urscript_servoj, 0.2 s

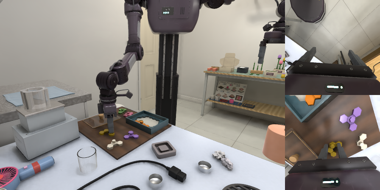R joints 12 -2 10 66 21 -78 40, 492 -289 31, 0 0 -100, 94 35 0, 30. L joints -14 105 -3 116 -68 6 119, 361 423 305, 0 0 -100, 0 100 0, 110. Torso joints 873. Base. Camera 1109 -116 370, -96 -5 -29, -5 100 0
servoj([0.2171, -0.0431, 0.1801, 1.1593, 0.3581, -1.3542, 0.6964]) # right
rq_move(185) # right
servoj([-0.2381, 1.8270, -0.0532, 2.0259, -1.1945, 0.0961, 2.0683]) # left
rq_move(0) # left
set_torso([0.873])
set_base([0.000, 0.000, 0.0000])

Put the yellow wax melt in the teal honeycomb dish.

servoj([0.2161, -0.0432, 0.1794, 1.1603, 0.3580, -1.3525, 0.6968]) # right
rq_move(254) # right
set_base([0.000, 0.000, 0.0003])
